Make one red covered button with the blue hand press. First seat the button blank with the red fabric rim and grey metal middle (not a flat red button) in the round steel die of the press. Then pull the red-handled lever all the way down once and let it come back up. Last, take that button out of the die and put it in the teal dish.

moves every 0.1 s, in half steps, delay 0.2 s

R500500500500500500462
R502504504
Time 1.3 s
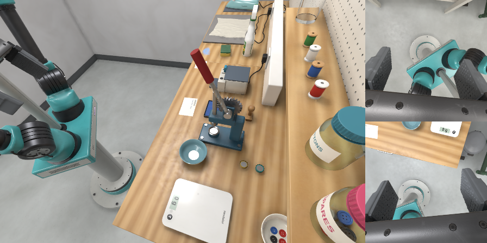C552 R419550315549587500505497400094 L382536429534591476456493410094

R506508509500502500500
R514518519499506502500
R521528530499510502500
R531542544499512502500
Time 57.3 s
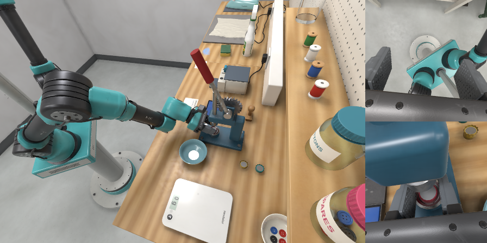C552 R517657359585544470467500406028 L382536429534591476456493410094

R502496501
R502494501
R497492501
R492492502
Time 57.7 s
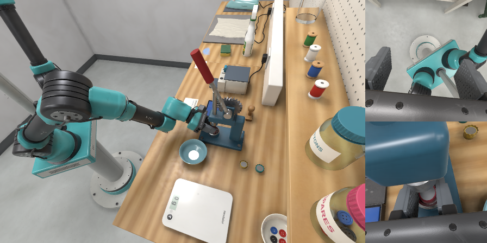C552 R517657360585544470467500406026 L382536429534591476456493410094

R485490505
R480488506
R473486508
R468484512
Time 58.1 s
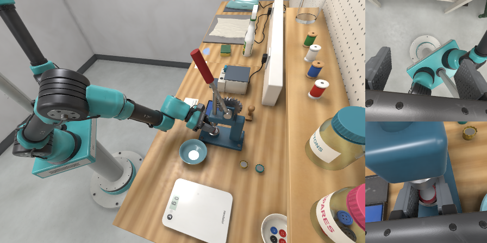C552 R514654360585544470467500406026 L382536429534591476456493410094

R472482510
R477482506
R471478507
R463472505501500503500
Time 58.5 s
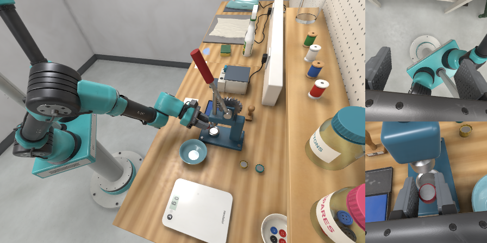C552 R508651362585544470467500406026 L382536429534591476456493410094

R462474489503500509500
R467484471507502519500
R474492452510502525500
R479500441511500531500
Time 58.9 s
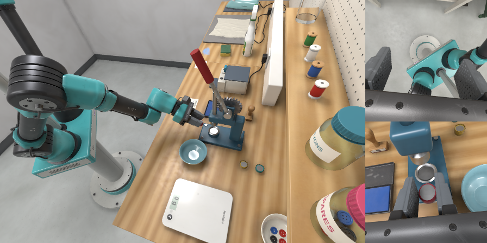C552 R501646361583549471467500406026 L382536429534591476456493410094

R482502433512502532500
R482500433512502532500
R481500437511502531500
R481500442508502527500
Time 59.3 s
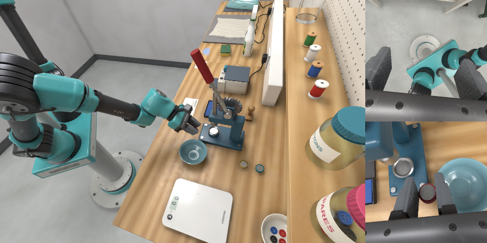C552 R497646348569568475466500406026 L382536429534591476456493410094

R486502460507500519500
R492502473504500512500
R497500486
R499498497501502503500
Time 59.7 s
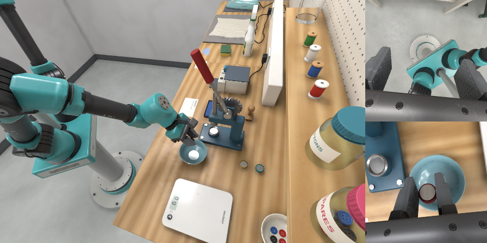C552 R493646337555581480466500406026 L382536429534591476456493410094

R500500500
hold
hold
hold
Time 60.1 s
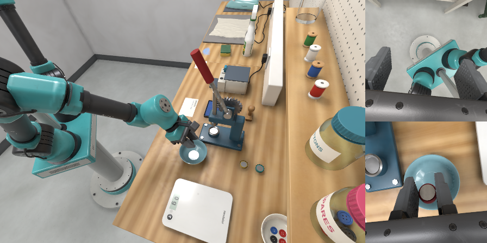C552 R493646336554582480465500406026 L382536429534591476456493410094

R501506498
R503516499
R504532498
R505542496
R508550496
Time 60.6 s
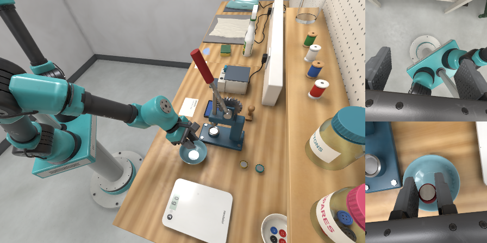C552 R494649336554582480465500406026 L382536429534591476456493410094

R509550494
R506548494
R505538496
R504530498
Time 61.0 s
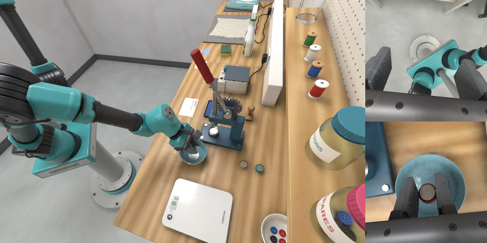C552 R495659335554582480465500406026 L382536429534591476456493410094

R501522498
R500514500
R500508500
hold
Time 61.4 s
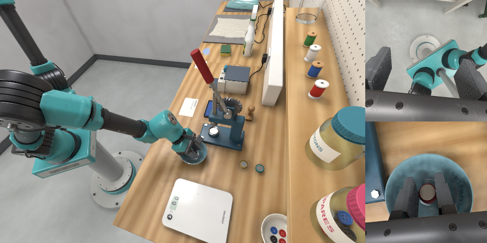C552 R496665334554582480465500406026 L382536429534591476456493410094

hold
hold
R500500500500500500516
hold
hold
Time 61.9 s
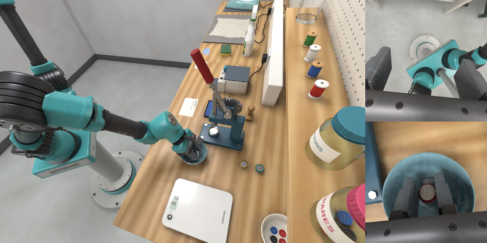C552 R496666334554582480465500406029 L382536429534591476456493410094

hold
R499496502
R497488501
R497470501
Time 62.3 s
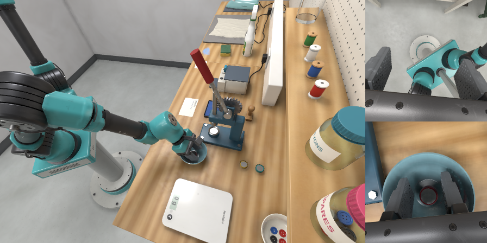C552 R496666334554582480465500406042 L382536429534591476456493410094

R494452501
R488436507
R479424510
R468418512500500500528
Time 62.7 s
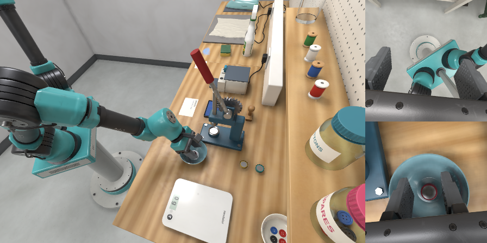C552 R495658335554582480465500406042 L382536429534591476456493410094

R457414515
R453418517
R456428516
R461440515
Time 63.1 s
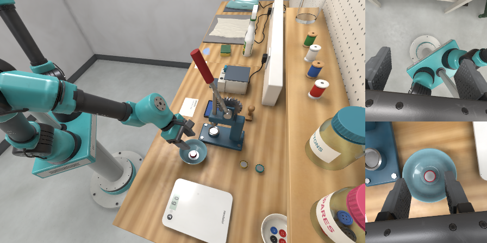C552 R487640338554582480465500406060 L382536429534591476456493410094

R475462510
R487480506
hold
hold
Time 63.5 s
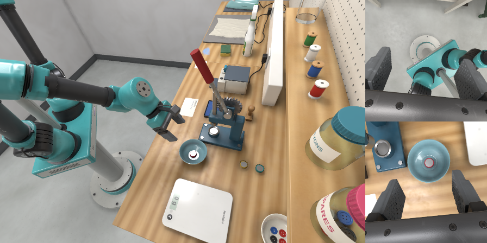C552 R479628340554582480465500406070 L382536429534591476456493410094

R500500500
hold
hold
hold
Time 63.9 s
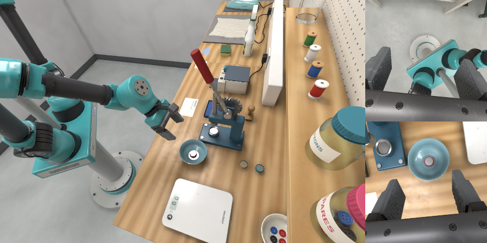C552 R479628340554582480465500406070 L382536429534591476456493410094

hold
hold
hold
hold
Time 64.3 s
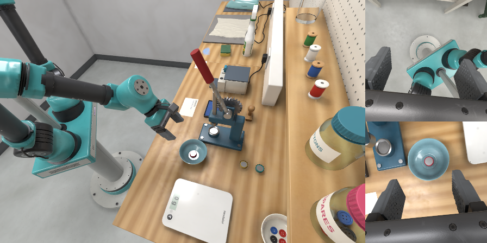C552 R479628340554582480465500406070 L382536429534591476456493410094

hold
hold
hold
hold
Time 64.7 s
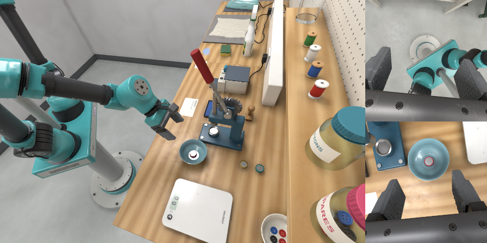C552 R479628340554582480465500406070 L382536429534591476456493410094

done
